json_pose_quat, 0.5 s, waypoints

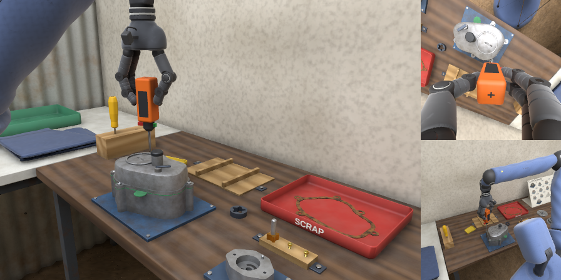R 612 -113 1071, 0 -1 -100, -26 97 -1, 36, tips 0 -29 176, 15 29 177, -15 29 178. Camera 17 -756 1238, 76 57 -31, 60 -80 0
{"arm": {"position": [0.612, -0.113, 1.071], "rotation": [0.001, -0.129, 0.992, -0.004], "gripper": 0.036, "thumb": [0.000, -0.029, 0.176], "index": [0.015, 0.029, 0.177], "middle": [-0.015, 0.029, 0.178]}}

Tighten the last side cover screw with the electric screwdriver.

{"arm": {"position": [0.611, -0.114, 1.065], "rotation": [0.000, -0.125, 0.992, -0.004], "gripper": 0.021, "thumb": [0.000, -0.010, 0.169], "index": [0.015, 0.011, 0.173], "middle": [-0.015, 0.013, 0.173]}}
